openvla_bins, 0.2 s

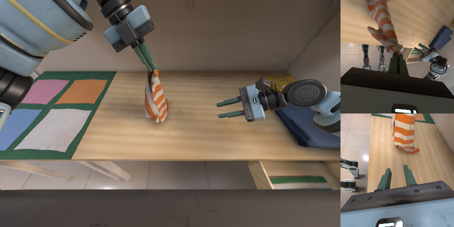R 194 -13 433, -77 21 60, -1 -95 31, 34. L -56 -143 340, 44 65 62, 90 -34 -28, 3. Base. Head 0 52. Camera 1303, 0 -62 -78

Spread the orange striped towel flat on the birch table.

128 128 128 128 128 128 78 131 120 113 127 129 126 4 128 128 128 128 128
